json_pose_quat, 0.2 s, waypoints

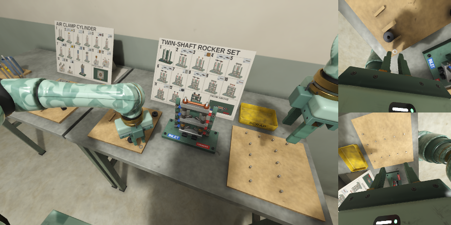R 444 -210 226, 0 0 -100, -100 8 0, 50. L 403 213 56, 0 0 -100, 65 -76 0, 19. Base. Camera 144 22 522, 66 19 -72, 27 -96 0
{"right": {"position": [0.444, -0.210, 0.226], "rotation": [0.001, 0.680, -0.733, 0.001], "gripper": 0.050}, "left": {"position": [0.403, 0.213, 0.056], "rotation": [0.002, -0.938, -0.347, 0.001], "gripper": 0.019}, "base": [0.000, 0.000, 0.000]}

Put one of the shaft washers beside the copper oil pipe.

{"right": {"position": [0.444, -0.211, 0.225]}, "left": {"position": [0.402, 0.210, 0.034], "rotation": [0.003, -0.937, -0.350, 0.001]}, "base": [0.000, 0.001, 0.000]}
